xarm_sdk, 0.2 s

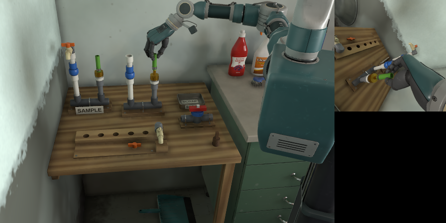R 554 -419 271, 22 -15 -96, 67 74 4, 10, tips 15 33 124, 24 58 126, 6 59 126, -10 43 56, -22 42 51. Base. Camera 131 734 793, 25 -80 -54, -95 -32 3
arm.set_servo_cartesian([553.6, -418.8, 271.4, 177.4, 15.3, 136.9])
arm.set_gripper_position(88)
arm.move_thumb(14.8, 33.4, 123.8)
arm.move_index(23.5, 58.1, 125.5)
arm.move_middle(5.8, 58.5, 125.6)
arm.move_ring(-10.1, 42.6, 56.0)
arm.move_little(-21.8, 41.7, 50.6)
base.move(0.0, 0.0, 0.0)

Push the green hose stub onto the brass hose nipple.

arm.set_servo_cartesian([552.2, -418.3, 259.6, 177.3, 15.4, 136.8])
arm.set_gripper_position(0)
arm.move_thumb(16.2, 45.1, 120.3)
arm.move_index(22.4, 51.8, 123.5)
arm.move_middle(5.5, 52.1, 122.4)
arm.move_ring(-10.6, 42.1, 56.7)
arm.move_little(-21.4, 41.7, 50.6)
